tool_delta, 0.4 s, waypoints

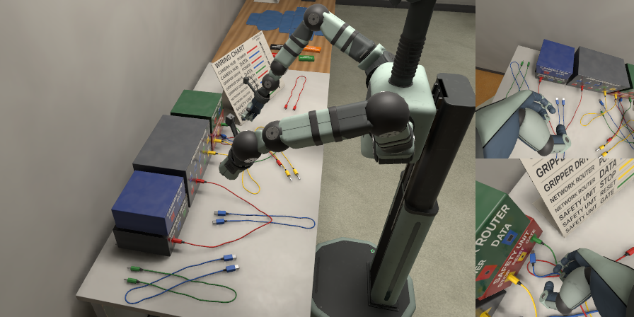R 8 960 1378, -64 56 -52, 9 74 67, 10, tips 14 23 90, 15 56 92, 5 37 62, -8 33 55. L -8 716 833, 29 52 80, 69 -69 20, 14, tips 14 -21 90, 14 -58 91, 5 -36 62, -8 -33 55. Base. Camera 1867, -1 65 76, 100 1 0

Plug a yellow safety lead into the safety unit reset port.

R494505542455490470499t500500500i500500500m500500500r500500500 L500500500500500500501t500500500i500500500m500500500r500500500 B500500500
